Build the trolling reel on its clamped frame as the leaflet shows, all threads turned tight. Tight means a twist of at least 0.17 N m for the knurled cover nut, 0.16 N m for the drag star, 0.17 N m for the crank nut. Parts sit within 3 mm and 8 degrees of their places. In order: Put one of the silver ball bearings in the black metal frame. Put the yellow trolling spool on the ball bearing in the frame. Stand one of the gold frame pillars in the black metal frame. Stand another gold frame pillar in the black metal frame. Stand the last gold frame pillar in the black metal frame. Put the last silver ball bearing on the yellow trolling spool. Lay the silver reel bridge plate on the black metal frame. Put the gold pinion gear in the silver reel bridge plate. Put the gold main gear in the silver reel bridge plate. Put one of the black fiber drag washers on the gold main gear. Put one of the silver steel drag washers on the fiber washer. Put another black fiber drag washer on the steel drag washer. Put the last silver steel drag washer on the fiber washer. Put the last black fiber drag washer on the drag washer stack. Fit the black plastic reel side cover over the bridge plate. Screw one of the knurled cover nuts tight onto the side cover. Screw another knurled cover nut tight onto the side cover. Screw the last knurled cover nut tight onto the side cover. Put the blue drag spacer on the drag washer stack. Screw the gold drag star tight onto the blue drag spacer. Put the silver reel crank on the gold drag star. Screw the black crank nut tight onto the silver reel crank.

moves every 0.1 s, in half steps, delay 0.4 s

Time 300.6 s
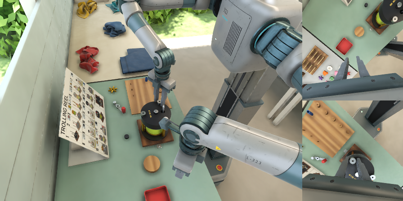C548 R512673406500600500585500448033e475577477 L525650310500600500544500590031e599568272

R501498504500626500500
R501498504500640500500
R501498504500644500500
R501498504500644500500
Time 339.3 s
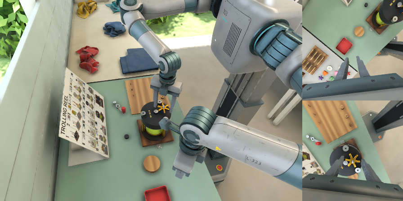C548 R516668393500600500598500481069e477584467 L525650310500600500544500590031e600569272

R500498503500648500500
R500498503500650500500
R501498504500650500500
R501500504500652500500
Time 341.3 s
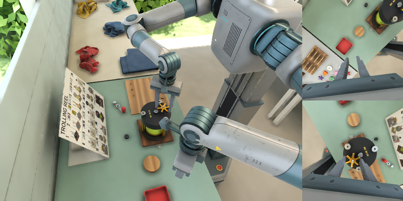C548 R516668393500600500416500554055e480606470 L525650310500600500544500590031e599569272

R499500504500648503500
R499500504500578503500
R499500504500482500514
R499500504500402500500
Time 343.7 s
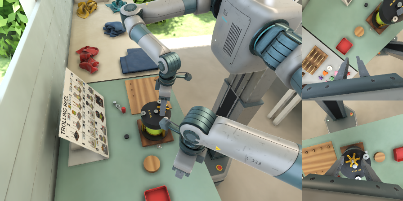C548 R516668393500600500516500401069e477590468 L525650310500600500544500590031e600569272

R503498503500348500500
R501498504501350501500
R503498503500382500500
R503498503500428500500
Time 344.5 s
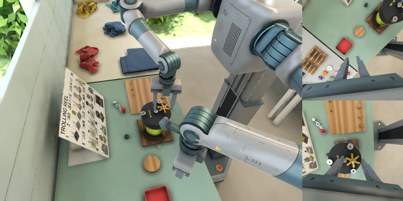C548 R516669393500600500600500510069e477583467 L525650310500600500544500590031e600569272

hold
R501498501500548500483
R503498503500596500500
R503498503500632500500
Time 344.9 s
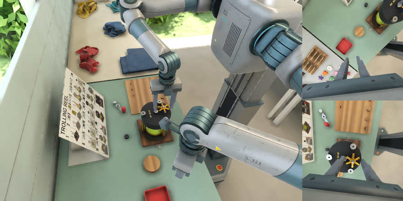C548 R516669393500600500598500518069e477583467 L525650310500600500544500590031e600569272

R500498503499646501500
R500498503500650500500
R500498503500652500500
R500498503500652500500
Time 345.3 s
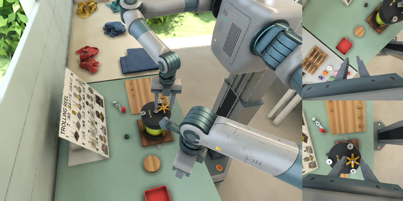C548 R516668393500600500598500478058e477584467 L525650310500600500544500590031e600569272

R501498504500652500500
R501498504500650500500
R503498503500650500500e504524499
R503498503500652500500
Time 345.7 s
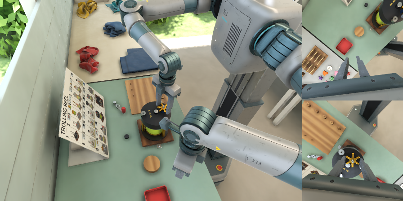C548 R516668393500600500548500412055e477589468 L525650310500600500544500590031e600569272

R503498503500652500500
R503498503500652500500
R501498501500652500500
R501498501499652501500
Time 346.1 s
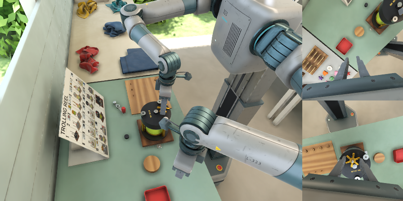C548 R516668393500600500456500410055e478593469 L525650310500600500544500590031e600569272

R501498501499652501500
R501498501499650501500
R501500501499650501500
R501500501499650501500
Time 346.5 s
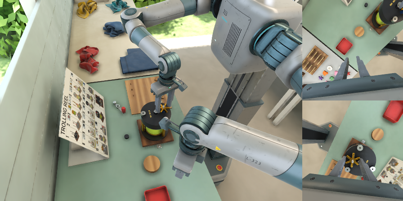C548 R516668393500600500407500464055e479598469 L525650310500600500544500590031e600569272

R501500501499652501500
R500500503499652501500
R500500503499652501500
R500500503499652501500
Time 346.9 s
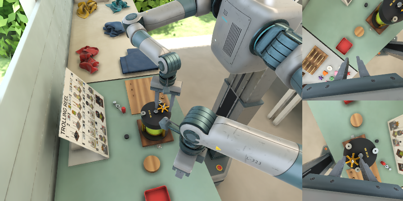C548 R516669393500600500411500546055e480605470 L525650310500600500544500590031e600569272

R500500503499654501500
R500500503499644501500
R500500503500568500500
R500500503500474500514
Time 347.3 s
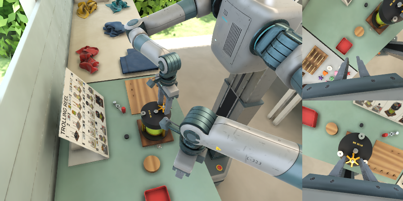C548 R516669393500600500477500597055e482612470 L525650310500600500544500590031e600569272

R500500503500398500500
R500498503500362500500
R501498501500348500500
R503498503500346500500
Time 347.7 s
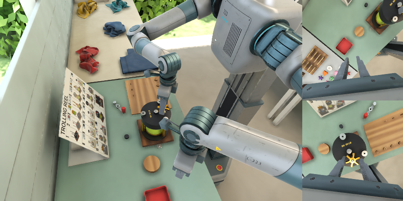C548 R516669393500600500525500597069e484617470 L525650310500600500544500590031e599569272

R503498503500344500500
R503496503500346500500
R503498503500344500500
R503498503501344499500
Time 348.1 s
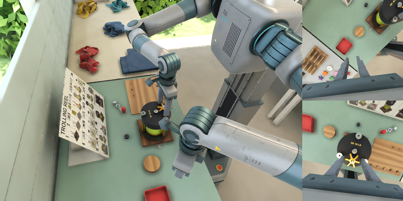C548 R516669393499600500447499585069e481609470 L525650310500600500544500590031e599569272

R501498501501344499500
R501498501501346499500
R500498503500346500500
R501498504500346500500
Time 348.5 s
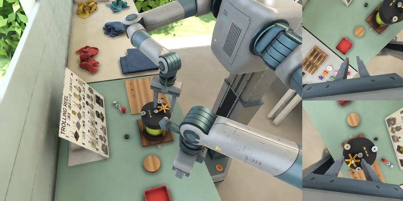C548 R516669393499600500401499514069e479602470 L525650310500600500544500590031e600569272

R501498504500346500500
R503498503500350500500
R501498501500352500500
R503498503501352499500
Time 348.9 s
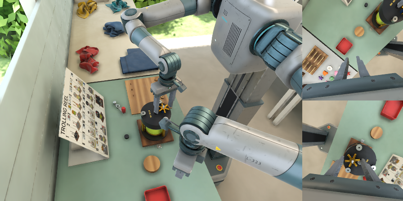C548 R516669393499600500426500433069e478596469 L525650310500600500544500590031e600569272

R501498501501352499500
R501498501500352500500
R500498503500352500500
R501496504500352500500
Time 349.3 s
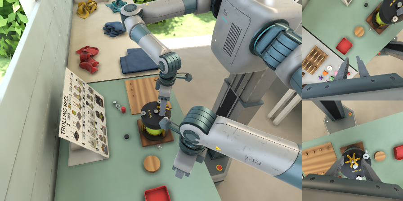C548 R516669393499600500501500400069e478591468 L525650310500600500544500590031e600569272

R503498503500352500500
R503498503500352500500
R501498501500394500500
R501498501500484500500
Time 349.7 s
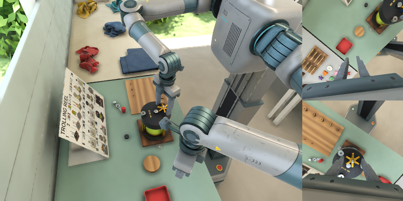C548 R516669393500600500575500434069e477586467 L525650310500600500544500590031e600569272

R501498504500570500483
R501498504500624500500
R500498503499644501500
R500498503500650500500e503522500
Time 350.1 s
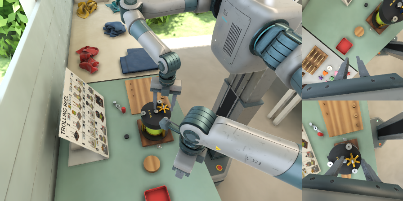C548 R516669393500600500599500488069e477584467 L525650310500600500544500590031e600569272

R500498503500652500500
R500498503500652500500
R500498503500652500500
R500498503500652500500
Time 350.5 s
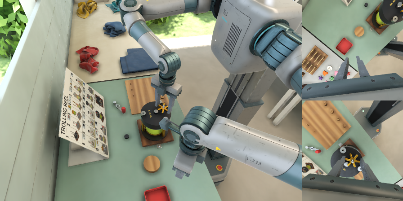C548 R516669393500600500566500425059e477587468 L525650310500600500544500590031e600569272

R500498503500652500500
R500498503500652500500
R500498503500652500500
R500498503500654500500
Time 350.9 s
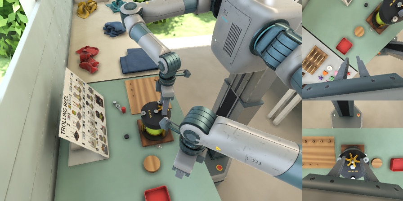C548 R516669393500600500486500401059e478591468 L525650310500600500544500590031e600569272

R500498503500654500500
R500498503500652500500
R500498503500652500500
R500498503500652500500
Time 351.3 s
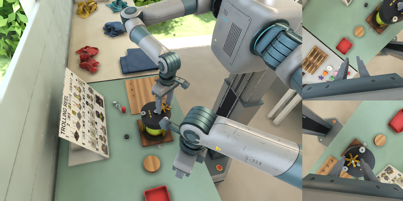C548 R516669393500600500416500446059e478597469 L525650310500600500544500590031e599569272

R500498503500632500500
R500498503500586500500
hold
hold
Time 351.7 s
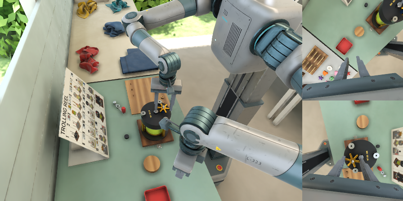C548 R516669393500600500404500528059e480603470 L525650310500600500544500590031e599569272

hold
hold
hold
hold
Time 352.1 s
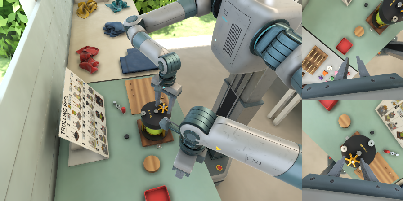C548 R516669393500600500421500562059e480606470 L525650310500600500544500590031e599569272

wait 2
R500498503500500500510
hold
R503498503500498500500
R504498501499468501500
R504498501499426501500
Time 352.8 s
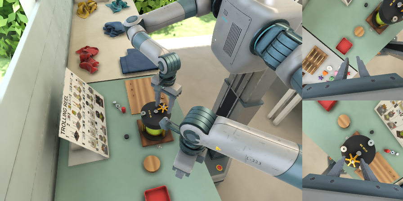C548 R516669393500600500422500562070e480606470 L525650310500600500544500590031e599569272

R503498503500390500500
R503498503500370500500
R501498501500364500500
R503500503500362500500
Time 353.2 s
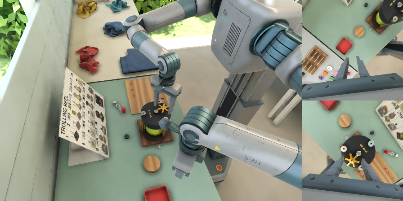C548 R516669393499600500413500550069e480605470 L525650310500600500544500590031e599569272

R501498501500362500500
R503498503500360500500
R501496501500360500500
R501498504500360500500
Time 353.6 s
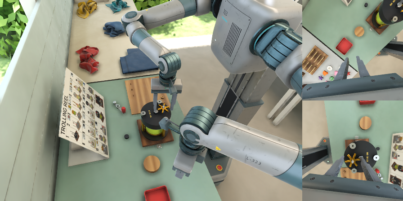C548 R516669393499600500402499478069e479599469 L525650310500600500544500590031e600569272

R500498503500362500500
R500498503500362500500
R503498503500392500500
R503498503500434500483
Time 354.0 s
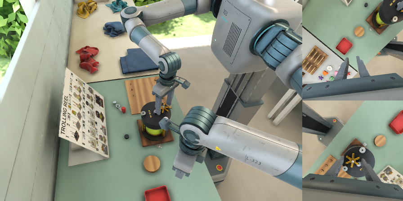C548 R516669393500600500447499415069e478594469 L525650310500600500544500590031e600569272

hold
hold
hold
hold
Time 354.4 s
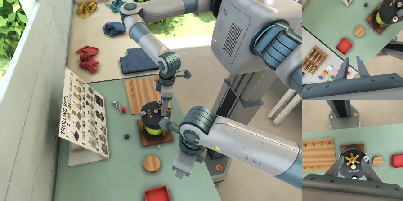C548 R516669393500600499508499400059e477590468 L525650310500600500544500590031e600569272

hold
R503500503500528500500
R503500503500554500500
R503500503500576500500
R503500503500584500500
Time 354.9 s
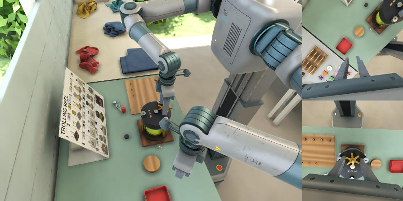C548 R516669393500600499511499401059e477590468 L525650310500600500544500590031e600569272

R503500503500586500500
R503500503500588500500
R503500503500588500500
R501500501500588500500
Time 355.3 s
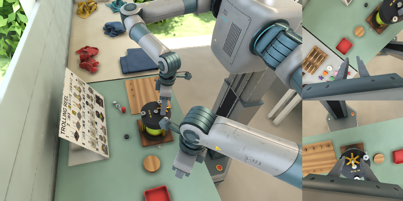C548 R516669393500600500477499403059e478592469 L525650310500600500544500590031e600569272

R501500501500588500500
R501500501499588499500
R501500501499586499500
R501500501499586499500
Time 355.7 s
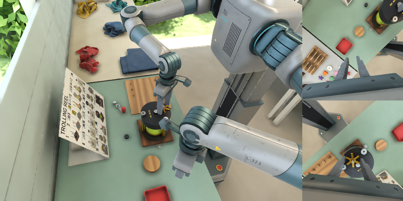C548 R516669393499600500434499425059e478595469 L525650310500600500544500590031e600569272

R501500501500586500500
R501498501500500500500
hold
hold
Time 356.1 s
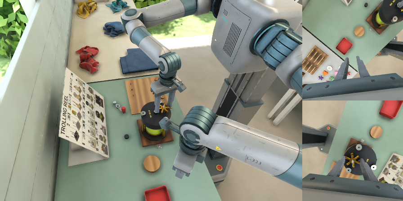C548 R516669393500600500407500464059e479599469 L525650310500600500544500590031e600569272

R501498501499488501504
hold
hold
R501498501499510501500
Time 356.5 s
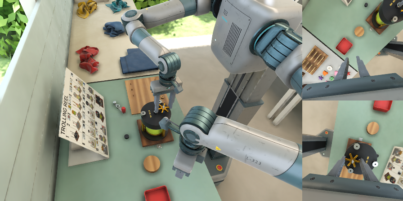C548 R516669393500600500406500465059e479599469 L525650310500600500544500590031e600569272

R501498501499528501500
R501498501499544501500
R501498501499554501500
R501498501499546501500
hold
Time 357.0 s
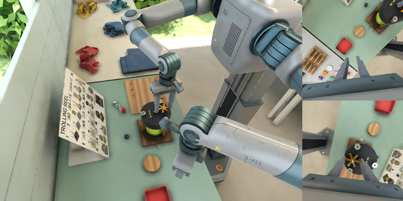C548 R516669393500600500406500466059e479599469 L525650310500600500544500590031e600569272

R501498504500516500500
hold
hold
hold
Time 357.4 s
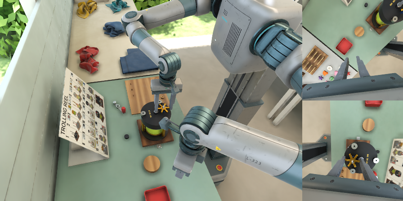C548 R516669393499600500400499491060e479601470 L525650310500600500544500590031e600569272

R500498503500502500510
hold
hold
R503498503
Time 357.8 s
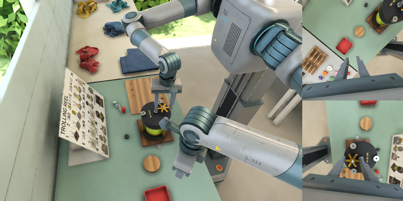C548 R516669393500600500400500495059e479601470 L525650310500600500544500590031e600569272

R503494503
R503482503
R501464501500502500500
R497440506500506500500
